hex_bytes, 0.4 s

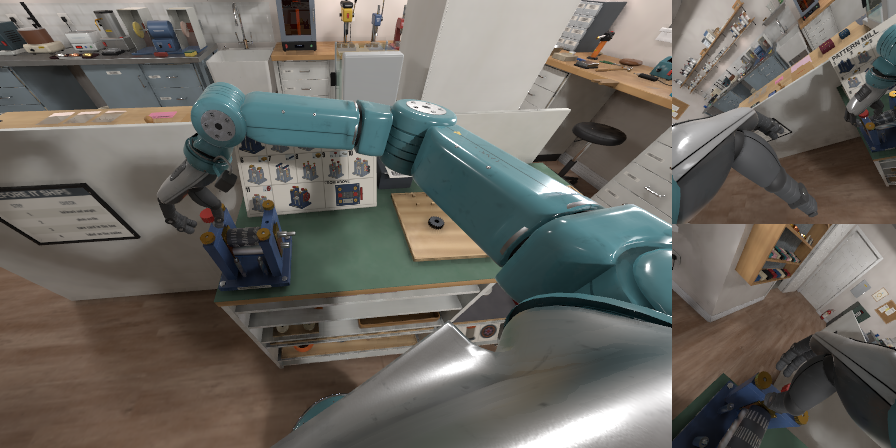R -258 325 294, 0 100 1, -99 0 -13, 37, tips 16 21 124, 24 72 125, 6 72 125. L -375 57 110, 0 100 0, 50 0 -87, 96, tips 15 12 123, 21 -106 124, 4 -106 125. Base. Head -30 48. Camera 1379, 0 74 67, 100 0 0

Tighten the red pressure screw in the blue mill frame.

57477F8098008008009F6800800800800800800800800800800800800800800800000800800800800800800800800800800800800800800
